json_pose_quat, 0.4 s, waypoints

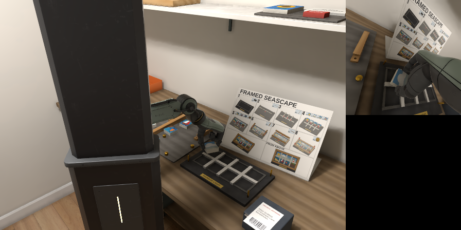R 217 -356 88, 0 0 -100, 22 -97 0, 33, tips 19 21 148, 20 91 150, 8 54 76, -14 51 67. Base. Camera -776 -137 782, 88 -5 -47, -7 -100 -3
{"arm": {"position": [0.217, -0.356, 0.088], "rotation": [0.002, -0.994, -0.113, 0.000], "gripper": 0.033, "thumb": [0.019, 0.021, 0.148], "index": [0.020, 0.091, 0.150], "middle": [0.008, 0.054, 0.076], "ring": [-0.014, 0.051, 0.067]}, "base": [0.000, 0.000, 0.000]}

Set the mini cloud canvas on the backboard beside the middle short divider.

{"arm": {"position": [0.204, -0.383, 0.086], "rotation": [0.002, -0.994, 0.111, 0.002], "gripper": 0.017, "thumb": [0.021, 0.031, 0.148], "index": [0.021, 0.080, 0.149], "middle": [0.008, 0.053, 0.076]}}
